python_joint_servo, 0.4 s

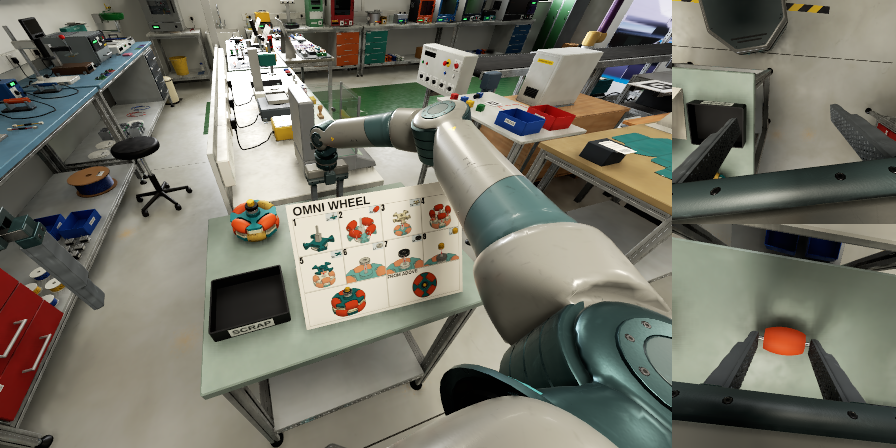R joints 93 36 -116 60 -75 71 33, 751 -381 36, 0 0 -100, -22 -98 0, 71. L joints 109 46 -82 126 -67 99 -97, 450 202 307, 0 0 -100, 0 100 0, 128. Torso joints 757. Base. Head -31 42. Camera 128 -43 608, 63 -38 -68, -51 -86 0
right.servo_j([1.629, 0.624, -2.021, 1.043, -1.308, 1.238, 0.582])
right.gripper.move(0.071)
left.servo_j([1.898, 0.807, -1.429, 2.200, -1.165, 1.732, -1.698])
left.gripper.move(0.128)
torso.move(0.757)
base.move(0.000, 0.000, 0.000)
head.move(-0.537, 0.740)

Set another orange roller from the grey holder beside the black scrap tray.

right.servo_j([1.644, 0.634, -2.022, 1.060, -1.309, 1.247, 0.587])
right.gripper.move(0.072)
